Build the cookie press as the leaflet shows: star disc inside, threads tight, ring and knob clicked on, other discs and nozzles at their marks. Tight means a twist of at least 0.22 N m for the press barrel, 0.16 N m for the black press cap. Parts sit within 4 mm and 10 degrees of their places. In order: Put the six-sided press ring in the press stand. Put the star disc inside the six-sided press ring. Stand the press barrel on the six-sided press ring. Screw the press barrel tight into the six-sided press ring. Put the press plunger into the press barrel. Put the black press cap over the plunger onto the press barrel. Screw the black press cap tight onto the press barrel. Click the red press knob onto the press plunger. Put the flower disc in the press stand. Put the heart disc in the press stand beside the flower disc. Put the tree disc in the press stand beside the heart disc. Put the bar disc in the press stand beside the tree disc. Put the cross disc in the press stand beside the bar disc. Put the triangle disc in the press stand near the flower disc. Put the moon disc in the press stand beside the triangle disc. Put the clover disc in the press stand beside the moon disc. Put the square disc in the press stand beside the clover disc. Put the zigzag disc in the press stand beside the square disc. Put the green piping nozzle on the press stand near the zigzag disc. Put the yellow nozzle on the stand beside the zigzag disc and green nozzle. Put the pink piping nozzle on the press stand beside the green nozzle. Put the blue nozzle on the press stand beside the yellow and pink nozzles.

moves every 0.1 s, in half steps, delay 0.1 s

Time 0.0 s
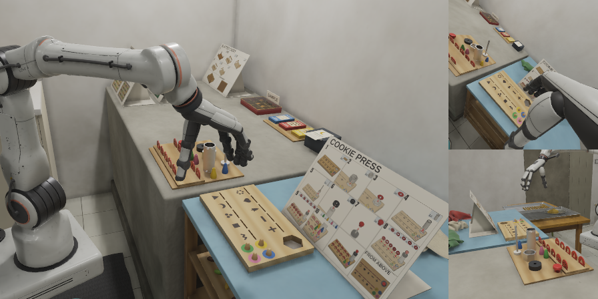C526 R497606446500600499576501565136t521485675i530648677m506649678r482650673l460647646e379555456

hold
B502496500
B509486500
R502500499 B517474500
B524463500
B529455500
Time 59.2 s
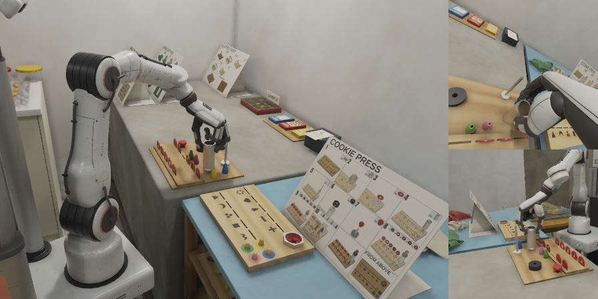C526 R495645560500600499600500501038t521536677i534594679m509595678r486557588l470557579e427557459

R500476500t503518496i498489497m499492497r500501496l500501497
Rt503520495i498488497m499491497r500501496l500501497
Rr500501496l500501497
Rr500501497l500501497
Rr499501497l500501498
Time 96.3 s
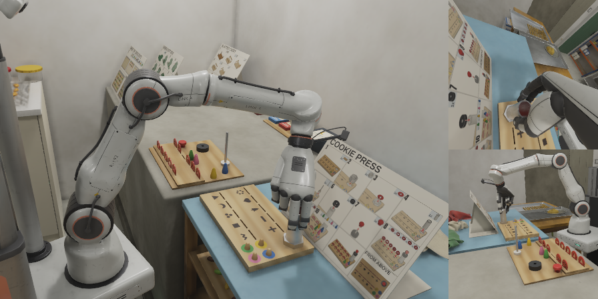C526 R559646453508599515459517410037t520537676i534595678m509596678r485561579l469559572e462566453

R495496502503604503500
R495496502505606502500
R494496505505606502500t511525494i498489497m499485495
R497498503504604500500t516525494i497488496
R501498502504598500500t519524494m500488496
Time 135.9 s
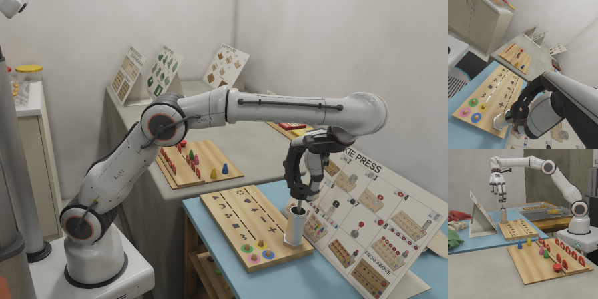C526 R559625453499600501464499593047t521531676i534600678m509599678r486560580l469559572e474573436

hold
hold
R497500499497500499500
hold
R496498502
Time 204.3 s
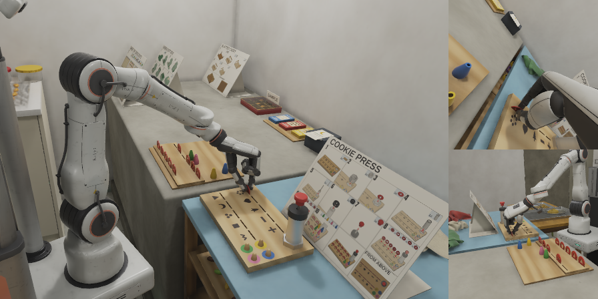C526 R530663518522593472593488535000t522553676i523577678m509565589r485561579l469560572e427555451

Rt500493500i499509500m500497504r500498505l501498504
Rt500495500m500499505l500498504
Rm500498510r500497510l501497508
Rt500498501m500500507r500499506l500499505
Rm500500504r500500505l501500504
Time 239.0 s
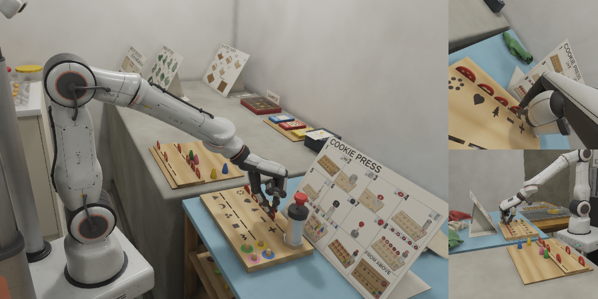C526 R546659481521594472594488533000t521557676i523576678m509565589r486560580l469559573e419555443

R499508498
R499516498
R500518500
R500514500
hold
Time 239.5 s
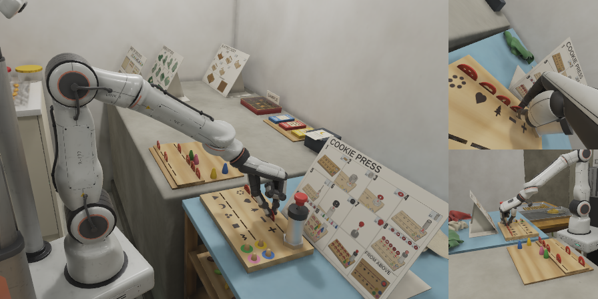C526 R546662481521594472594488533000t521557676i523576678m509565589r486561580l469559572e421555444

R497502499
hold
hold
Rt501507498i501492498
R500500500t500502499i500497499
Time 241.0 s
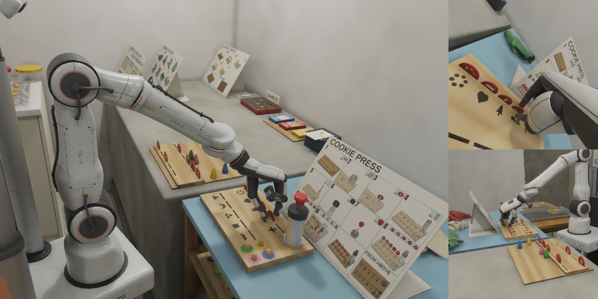C526 R546663481521594472594488533008t521545676i522586678m509562600r486558588l469556581e421555444

Rm500500503r500500503
Rt502498502m500500503r500500503
Rm500499504r500500503l501500501
Rt502499501r500500503
R499500498
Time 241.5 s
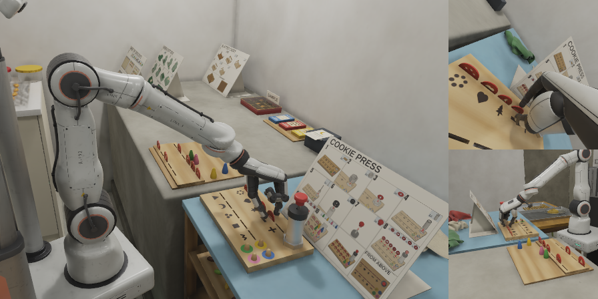C526 R546663481521594472594488533008t521545677i522586678m509562605r486557593l470556584e421555444

R499492498t502499501
R500482500
R497468503t500502500
R490460511498500501500t499503499
R471450528496500500500
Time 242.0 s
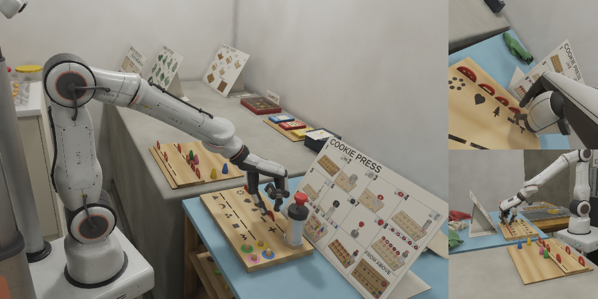C526 R545657482521593472594488533008t522545677i522586678m509562606r486557594l470556585e418555442

R455446547495500498500
R440452562492500497500
R433466570490500498500
R431482575488500499500
R427494577488500497500
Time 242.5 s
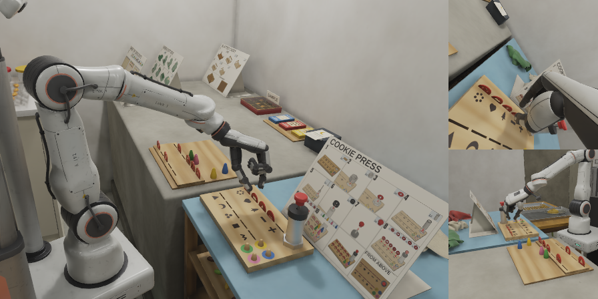C526 R529646499525590465593487534006t522547677i522586678m509562606r486558594l470556585e414555437

R427502577486498498500
R426504580487498499500
R427504577488500499500
R425504578488500499500
R427502577487500499500
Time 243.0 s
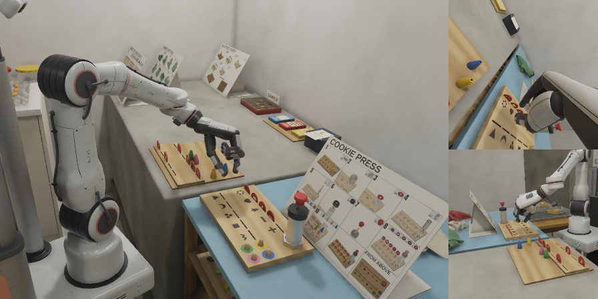C526 R509646519530584455592487536006t522547677i522586678m509562606r486558594l470556585e421555444

R425504578487500499500
R428508574488500499500
R428512574488500499500
R436526567488500499500
R446542555491500500500
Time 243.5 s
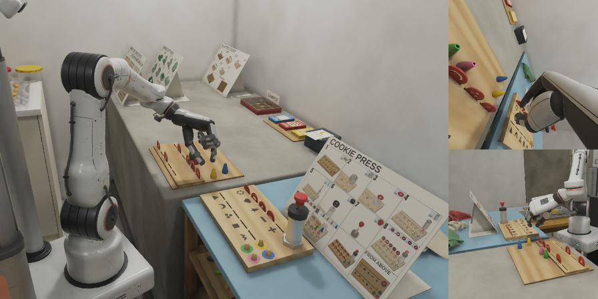C526 R490648539533577446592487538006t522547677i522586678m509562606r486558594l470556585e424557464

R464544536
R483534516
R495520504501500502500
hold
hold
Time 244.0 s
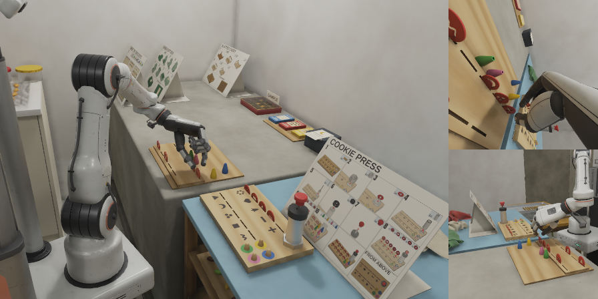C526 R485656544533576444592488538006t522547677i522586678m509562606r486558594l470556585e424560472

R499498498
hold
hold
R501514497t500505500i501494500
R501528497
R501528497t500505500i501494500
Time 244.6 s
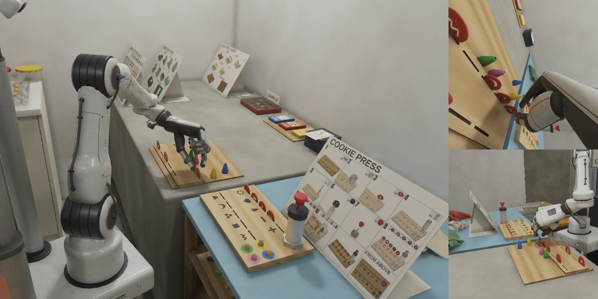C526 R485659544532576444592489538001t522550677i523582679m509562606r486558594l470556585e424560474

R501516497502500499500t500504500i500494500
R499506498t499504500i500494500
Rt499504500i500494500
Rt500505500
Rt501503499i501495498m500500499
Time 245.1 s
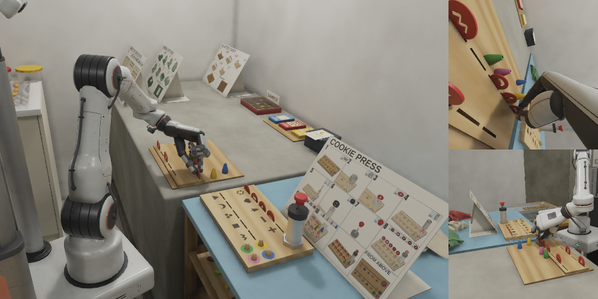C526 R485662544533576444592488538000t521554677i523575679m509562606r486558594l470556585e424561475

R501498497t501506497i501492497m500500496r500500497l500500498
R501496497t502511496i502490496m500499495r500500496l501500496
R501486497t501513496i501493498m500500495r500500496
R501474497t501512496i501495498m500500495r500500496l501501496
R501466497m500500496r500500496l501501496
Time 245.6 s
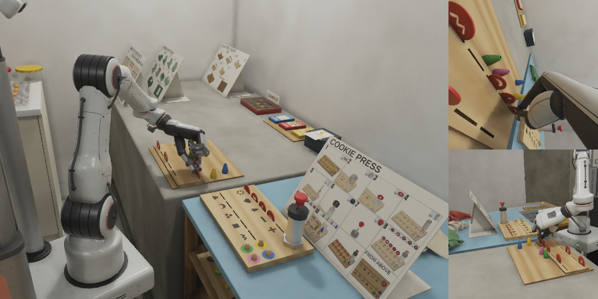C526 R485659544533576444592488538000t521553677i524572678m509562599r486557589l470556580e424560473

R499466498m500500496r500501496
R499476498m500500496r500501496l500501497
Rm500500496r500501496l500501497
Rm501500496r499501496l500501497
Rm501501496r499501497l500501497
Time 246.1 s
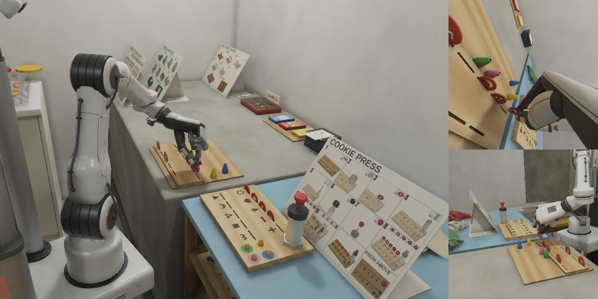C526 R485654544533576444592488538000t521552677i524571678m509562593r486558582l470558575e424559471

hold
Rt502513496i501496498m500502498r500502498l500501498
R503496497
R507484492
R514468483
R530456464
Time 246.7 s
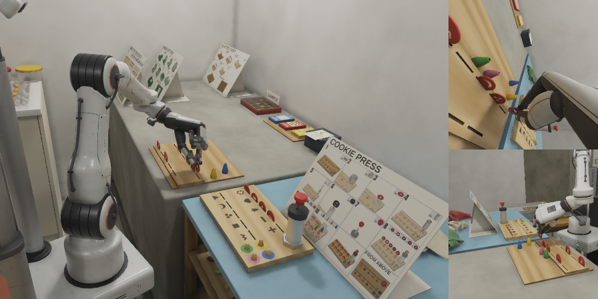C526 R486652543533576444592488538000t522552677i524571678m509564589r486560580l469559572e424559469

R548454445
R561468431500502500500
R567486426
R570496422
R570498422
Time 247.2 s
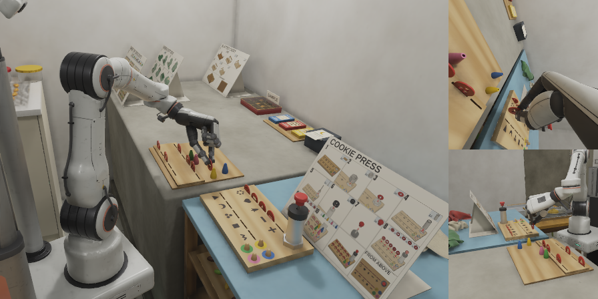C526 R501645527532577444592489537000t522552677i524571678m509564589r486560580l469559572e424555454

R570498422499502498500
R569498420
R568498423
R569500420
R571500419499500498500
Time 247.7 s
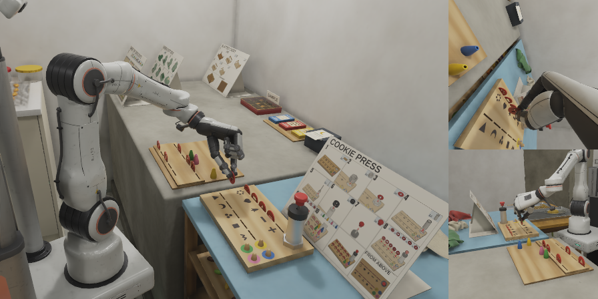C526 R520644506530577443593490535000t522552677i524571678m509564589r486560580l469559572e421555444

R572498421t503513496i500497498r499501499
R568498423
R568500423
R568506423501502497500
R569518425
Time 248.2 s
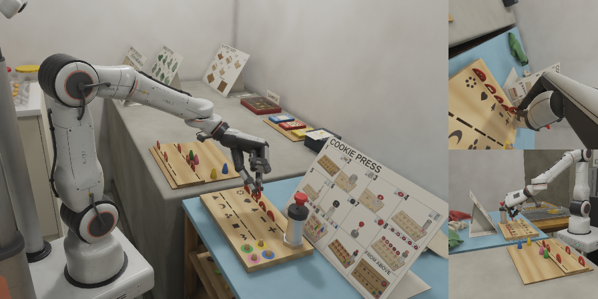C526 R539645485529577443593490535000t522552677i524571678m509564589r485561579l469559572e420555443

R561534435
R550544445498500496500
R532544464
R514538483
R505520496
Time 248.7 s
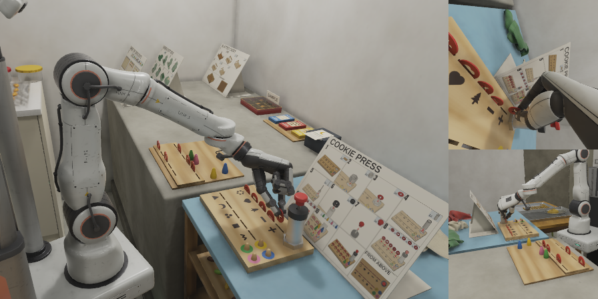C526 R552655470528577443594490533000t522552677i524571678m509564589r485561579l469559572e426555447

R500506500
hold
hold
hold
R500504500498498501500
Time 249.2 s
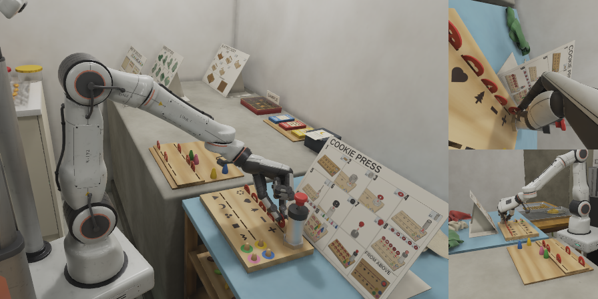C526 R552657470529576442594489534000t522552677i524571678m509564589r485561579l469559572e426555447

R500508500
R499510498501498502500
R499508498
R499504498
R498502501
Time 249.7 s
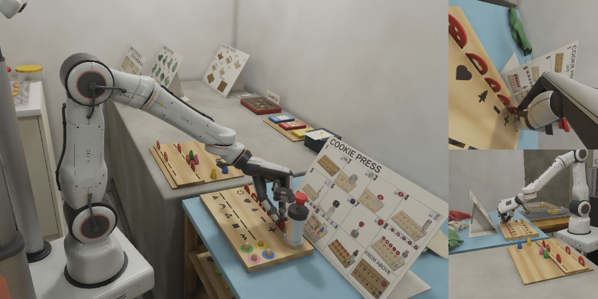C526 R552659470529576443593491535000t522552677i524571678m509564589r485561579l469559572e427555447

hold
R499500498
hold
hold
hold
R500508500
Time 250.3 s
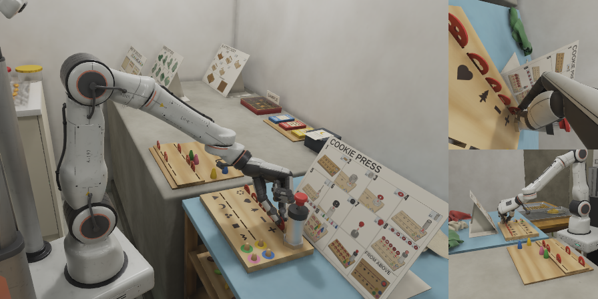C526 R552659470529577443593491535000t522552677i524571678m509564589r485561579l469559572e427555447

R500516500
R500518500
R500514500
hold
hold
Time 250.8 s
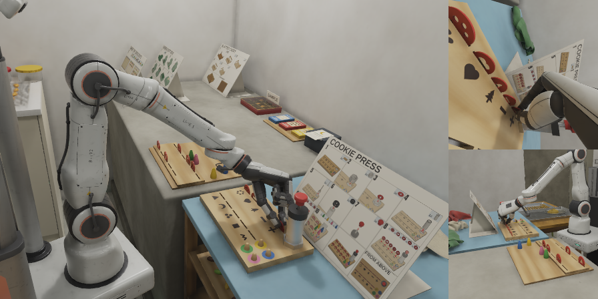C526 R552663470529576443593491535000t522552677i524571678m509564589r485561579l469559572e429555449

hold
R499500498t501507498i500498499
Rt501500500i500501500
Rt500499500
R498500501t500499500i499503501
Rt500499499i499504501
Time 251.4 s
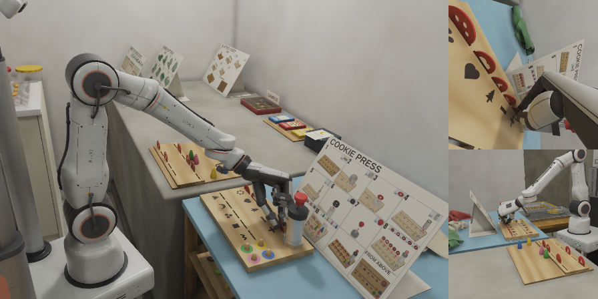C526 R552663470529577443593491535000t521549677i524570678m509564589r485561579l469559572e429555449

Rt500499499i499505501
R499498498t500493499i497518502m500498506r500498505l501498505
R499496498t500491500i497522500m500497510l500498505
R499488498t500494500i498519500m499497511r500498510l501497508
R500480500t500500501i500503499m500497506r500499507l500499505
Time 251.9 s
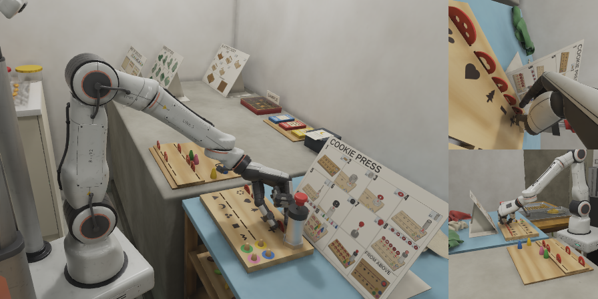C526 R552662470529577443593491535014t521541676i522590678m509561599r486558586l469557578e429555448

R495468504t500504500i500496500m500500503r500500505l500500504
R490460511t500505500m500501503r500500503l501500502
R474450529t500504500m499501503r500500503l501500502
R456446548501500502500m499501503l501500502
R441452564503500503500r500499502l501500502
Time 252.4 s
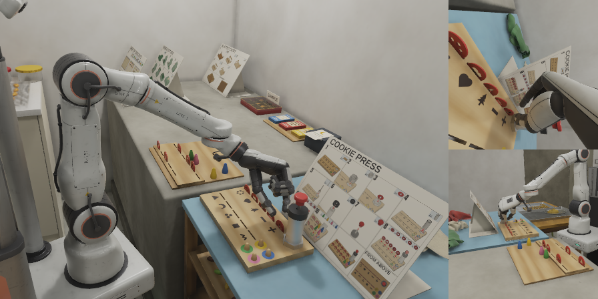C526 R547651477530577443593490535006t521546677i522587678m509561604r486558593l469556583e422555444

R436466573503500503500
R434482576503500503500l501499501
R431496580504500505500
R431500580504500505500
R431502580506500504500
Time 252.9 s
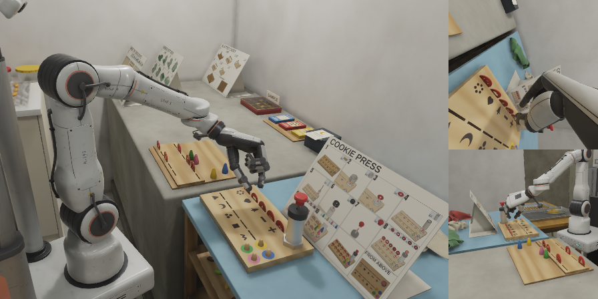C526 R529646498530579446593490536006t521546677i522587678m509562605r486557594l470555584e420555442

R431500580506500504500
R430500578504500505500i501500500
R429502581505500506500
R431502580507500506500
R429500581
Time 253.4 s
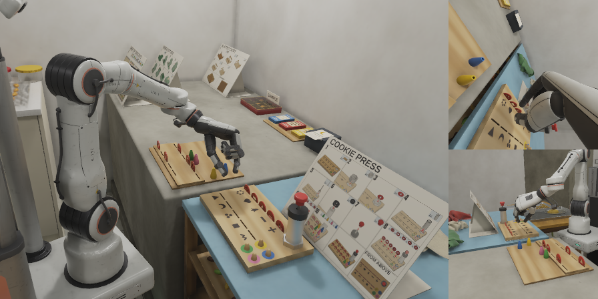C526 R509646520529582451593489536006t521546677i523586678m509562605r486557594l470555584e422555448

R430500578504500505500i499500500
R431500580506500504500
R431500580506500504500
R430500578506500504500
R430500578506500504500
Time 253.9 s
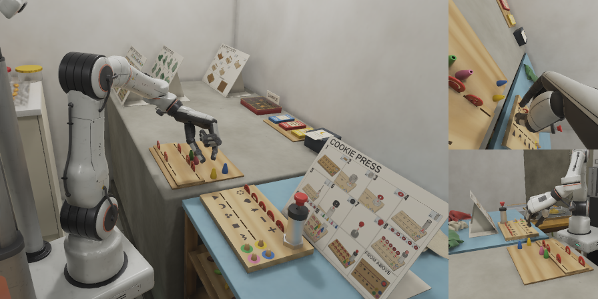C526 R490646542528585455593489536006t521546677i522586678m509562605r486557594l470555584e424556459

R432500577504500505500
R432500577504500505500
R431500580506500504500
R432500577506500504500
R430500578506500504500
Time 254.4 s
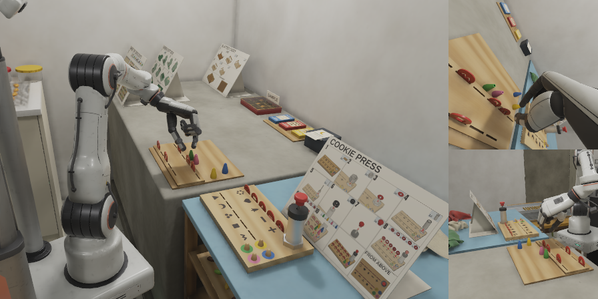C526 R471646564526587458593489535006t521546677i522586678m509562605r486557594l470555584e422561475

R430498578506500504500
R432498577506498504500
R433500579505498502500
R431504580505500502500
R432508577506500504500
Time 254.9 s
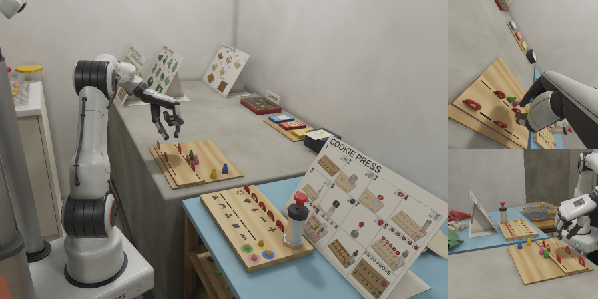C526 R451646586525589462593489535006t521546677i522586678m509562605r486557594l470555584e416570493

R439524569505498502500
R449538558505498502500
R466544537
R484534518
R496518506
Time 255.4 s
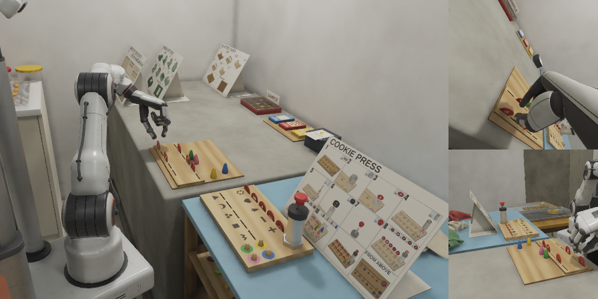C526 R440655599524590464593489535006t521546677i522586678m509562605r486557594l470555584e411580505

R498504501503500501500
hold
hold
hold
R501514497t500506500i500494500
R500528496503500501500
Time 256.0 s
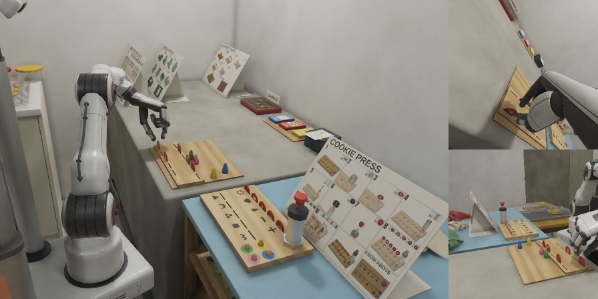C526 R439657600524591465593489535005t521548677i522585679m509562605r486557594l470555584e411580505

R500530496t500506500i501494500
R501516497502500499500t500506500i501494500
R500506500t500505500i501494500
Rt500505500i501494500
Rt500503499i500496499
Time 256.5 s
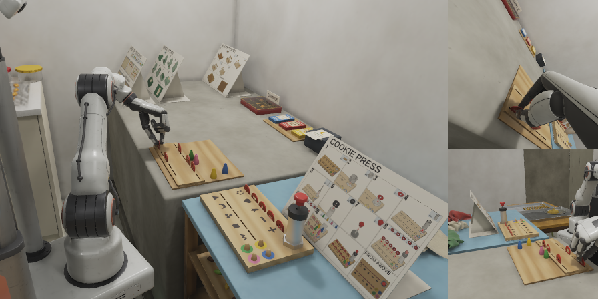C526 R439662600524591466593489535000t521556677i523577679m508562605r486557594l470555584e411581505

Rt501506497i501493497m500500498r500501497l500501498
Rt501510496i501490496m500500495r500500496l501500496
R501494497i502490496r500500496l501501496
R501484497t501510497m501500495r500500496l501501496
R501472497m501500496r500500496l501501496
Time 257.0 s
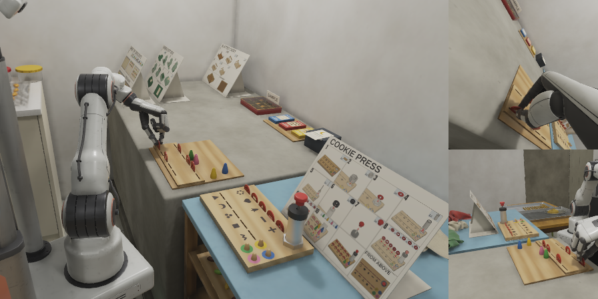C526 R439661600524591466593489535000t521556676i524576678m509562600r486557589l470556580e411580505

R499466498m500500496r500501496l500501497
R499464498m500500496r500501496l500501497
R498476496m500500496r500501496l500501497
Rm500500496r500501496l500501497
R501500497m500500496r500501496l500501497
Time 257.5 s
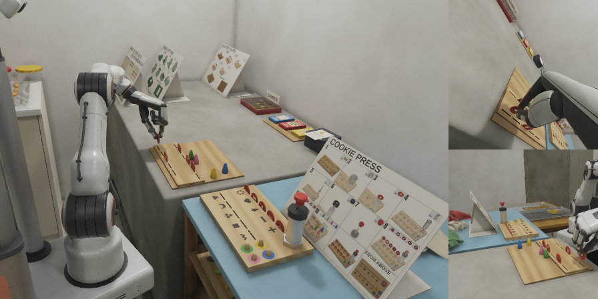C526 R439655600524591466593489535000t521557676i524576678m509562593r486558583l470558575e411579504

hold
Rm500501497r499502498
hold
R501494497
R505482491
R513466481
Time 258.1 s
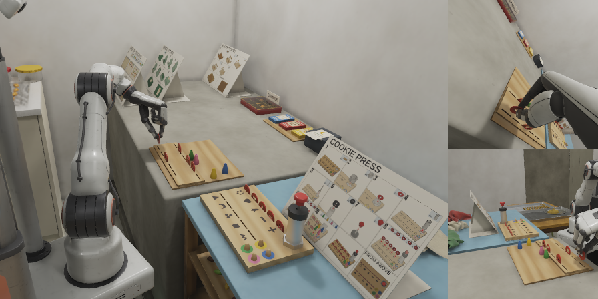C526 R440653599524591466593489535000t521557676i524576678m509563589r486560580l469559573e411579503

R529454458
R544454438
R556468424
R560484415499502498500
R562496415499502498500
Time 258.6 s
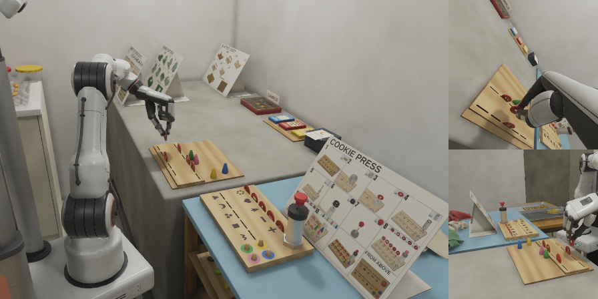C526 R452645583524591467593489535000t521557676i524576678m509563589r486560580l469559573e417566487

R562498415
R562498415
R562498415499502498500
R563498412
R563498412
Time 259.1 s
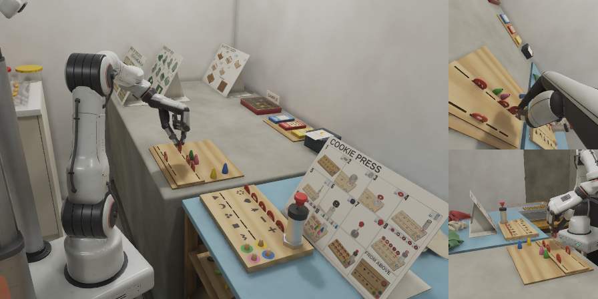C526 R469645560524591466593488534000t521557676i524576678m509563589r486560580l469559573e421558466

R564498414501500497500
R564498414
R562498415
R564498414499502498500
R565498416498502496500
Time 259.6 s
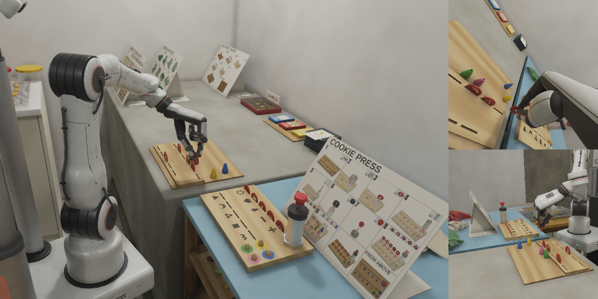C526 R487645537524591467593488534000t521557676i524576678m509563589r486560580l469559573e421555446

R565498416
R563506416
R561516417
R555534427
R546546437500500496500t502510497m500501500r500501499
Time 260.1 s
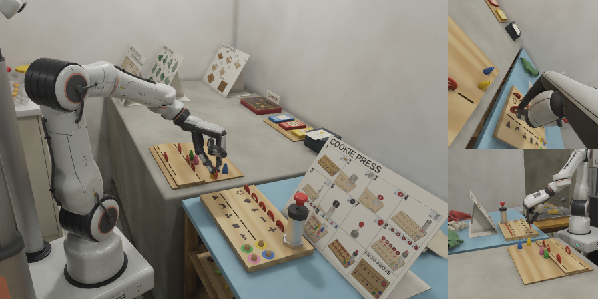C526 R503649515524591467593488534000t521557676i524576678m509563589r486560580l469559573e416556433

R530546460
R515536480
R506520493
hold
hold
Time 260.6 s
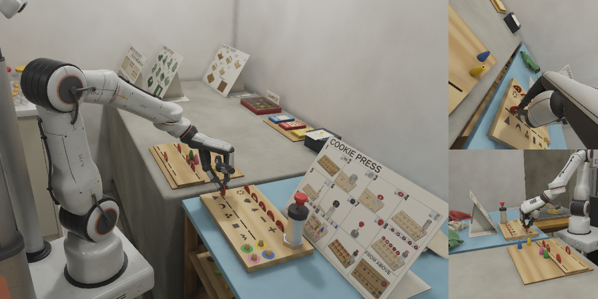C526 R508657509525591467593486534000t522557676i524576678m509564589r486561579l469559572e415556434

hold
hold
R500502500
R501506502
R500508500
R500508500
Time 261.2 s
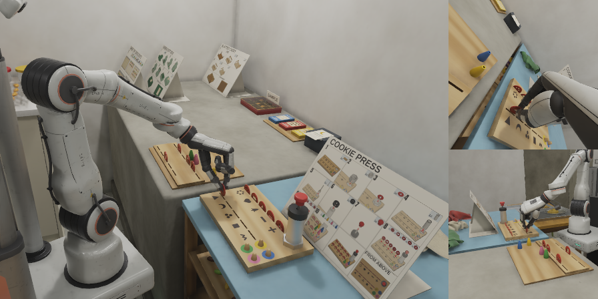C526 R508658509525591467593486534000t522557676i524576678m509564589r486561579l469559572e416555435

R500506500
hold
R501500497
hold
hold
